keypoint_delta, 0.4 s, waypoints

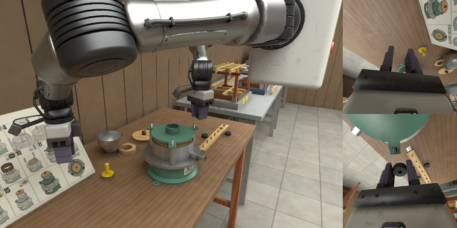R 112 300 835, 0 100 0, -57 0 82, 31. L -287 316 546, 0 100 0, -24 0 97, 30. Base. Camera 505, 0 34 94, 100 -1 0

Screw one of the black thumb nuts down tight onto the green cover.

R480499479485501525515501471 L500500500 B500500500
